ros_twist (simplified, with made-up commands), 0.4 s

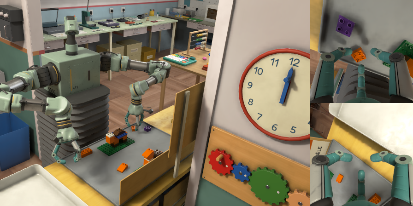R 497 -353 934, 46 -14 -88, -89 -2 -46, 47, tips 0 -32 132, 27 16 133, -27 15 132. L 361 182 840, 0 0 -100, 84 -55 0, 52, tips 0 34 147, 30 -17 146, -30 -17 147. Base. Camera 1359 -930 1723, -55 71 -44, 76 64 8

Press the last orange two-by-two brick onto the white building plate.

right_twist: {linear: {x: 0.000, y: 0.000, z: 0.000}, angular: {x: 0.00, y: 0.00, z: 0.00}}
right_gripper: {position: 0.047}
right_thumb: {thumb_x: 0.000, thumb_y: 0.000, thumb_z: 0.000}
right_index: {index_x: 0.000, index_y: 0.000, index_z: 0.000}
right_middle: {middle_x: 0.000, middle_y: 0.000, middle_z: 0.000}
left_twist: {linear: {x: -0.002, y: 0.000, z: -0.016}, angular: {x: 0.00, y: 0.00, z: 0.00}}
left_gripper: {position: 0.026}
left_thumb: {thumb_x: 0.000, thumb_y: -0.020, thumb_z: -0.005}
left_index: {index_x: -0.019, index_y: 0.011, index_z: -0.007}
left_middle: {middle_x: 0.021, middle_y: 0.014, middle_z: -0.007}
cmd_vel: {linear: {x: 0.000, y: 0.000}, angular: {z: 0.000}}
